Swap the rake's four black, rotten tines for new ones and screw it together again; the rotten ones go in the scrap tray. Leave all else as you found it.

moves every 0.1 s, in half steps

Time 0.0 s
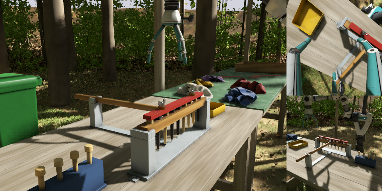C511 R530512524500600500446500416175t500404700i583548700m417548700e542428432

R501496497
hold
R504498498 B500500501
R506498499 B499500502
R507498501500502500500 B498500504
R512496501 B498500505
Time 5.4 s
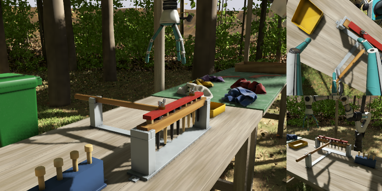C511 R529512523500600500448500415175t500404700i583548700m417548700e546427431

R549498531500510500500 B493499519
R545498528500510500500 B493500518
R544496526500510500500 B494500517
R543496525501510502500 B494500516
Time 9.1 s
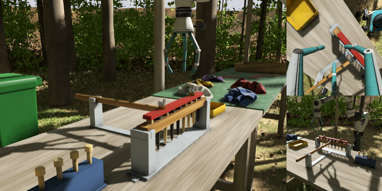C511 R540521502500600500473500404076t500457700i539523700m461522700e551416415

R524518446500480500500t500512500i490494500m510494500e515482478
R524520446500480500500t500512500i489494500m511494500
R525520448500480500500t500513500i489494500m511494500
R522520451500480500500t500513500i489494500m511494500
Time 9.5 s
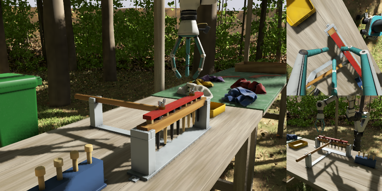C511 R543525494500600500484500401045t500473700i526515700m474515700e554413410

R520518456500482500500t500506500i489494500m511494500
R519518463500486500500t500505500i495497500m505497500
R515516469500490500500i495497500m504497500
R511516476t500508498i493496497m507496497
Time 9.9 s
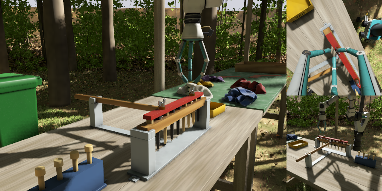C511 R545528488500600500491500400027t500481700i517510700m482510700e556410407

R508512483t500501500i498499500m502499500
hold
R505502496
R504500498t500499500
hold
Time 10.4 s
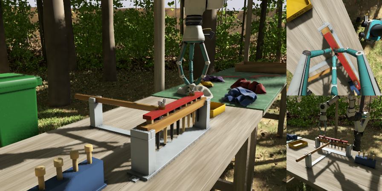C511 R546530487500600500492500400025t500481700i516509700m484509700e556410406

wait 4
R504496498
R505494498
hold
hold
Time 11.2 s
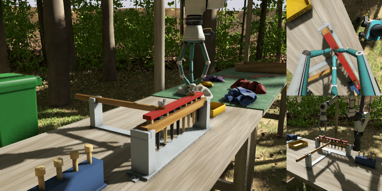C511 R546529487500600500492500400025t500481700i516509700m484509700e556410406

hold
hold
R501510497
R501522497
R502530499
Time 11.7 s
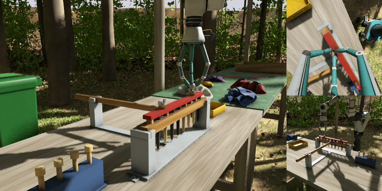C511 R546531487500600500492500400025t500481700i516509700m484509700e556410407

R502530499500496500500
R501522497500476500500
R499514498500452500500
R497506497500418500500e522490530
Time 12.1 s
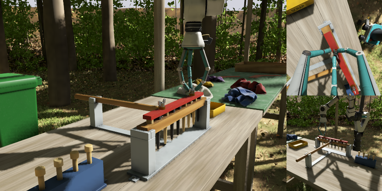C511 R546535486500600500506500400025t500481700i516509700m484509700e557410410

R495500498500396500500e518492525
R494498496500394500500e510496518
R496498495500406500500e500502511
R498498495500420500500e496504506
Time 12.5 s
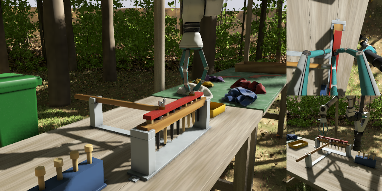C511 R544535486500600500556500417025t500481700i516510700m483508700e559409412

R499498494500428500500
R499498494500430500500m501503500e499502507
R501498493501426502500i500497499m501505500e501502508
R501498493501414502500i499496499m501507500e495504504
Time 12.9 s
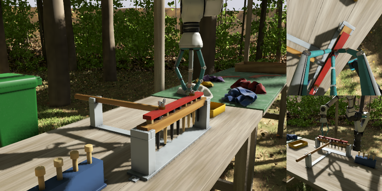C511 R544535486500600500584500445026t500481700i517512700m483505699e560408411

R500498491501402502500i499495499m501508500e495504502
R502496490500386500500m501508500e498502505
R502498490500374500500i499495499m501507500e498502505
R504496489500372500500m501506500e500502504
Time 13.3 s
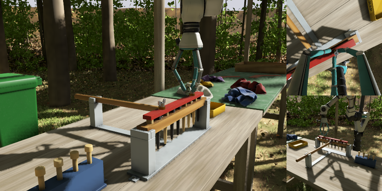C511 R544535484500600500600500502025t500481700i516509699m484510699e560408411

R504496489500382500500m501505501e500502504
R503496492500416500500e499502507
hold
Ri499499500
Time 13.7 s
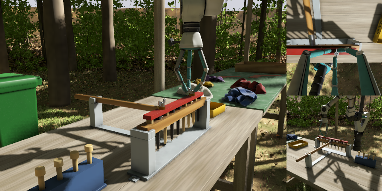C511 R544535483500600500590500544026t500481700i517508699m484512700e561408410

R504498498m500501500
hold
Ri499499500m501500500
Rt500497500i501501500m497501500
R502500499t500492500i507505500m491504500
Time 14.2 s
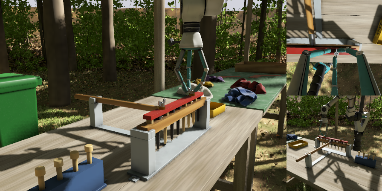C511 R544535483500600500589500546028t500479700i517509699m483512700e561407410

R503504501t500489500i512507500m487507500
R512504501i509506500m491504500e492508512
R524502500i504503500m497500500e490508507
R534498498m501498500e486510497
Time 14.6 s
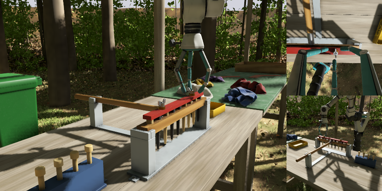C511 R546536484500600500589500546050t500469700i527515700m472516700e561408410

R541496493i499500500e490506498
R543496494e499502503
R545498498e505498511
R548498505e497504512
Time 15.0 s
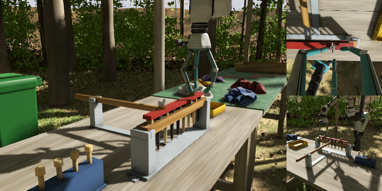C511 R552536483500600500589500546049t500469700i526515700m473515700e561407409

R547498512e484512514
R541498524e481518521
R530496533500502500500
R515496539
